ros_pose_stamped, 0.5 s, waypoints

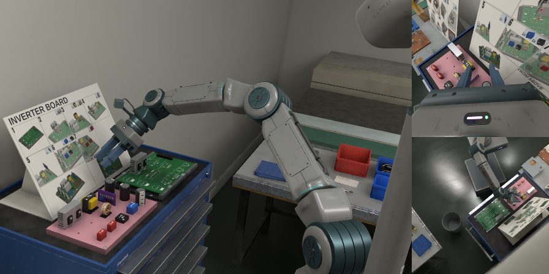R 752 65 125, 23 69 -69, 95 -32 0, 40. Camera -254 813 723, 60 -71 -38, -73 -67 9
pose: {position: {x: 0.7524, y: 0.0653, z: 0.1246}, orientation: {x: -0.747, y: -0.535, z: -0.321, w: 0.230}}
gripper: {position: 0.0405}

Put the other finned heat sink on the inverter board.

pose: {position: {x: 0.7058, y: 0.1859, z: 0.1152}, orientation: {x: -0.560, y: -0.727, z: -0.242, w: 0.315}}
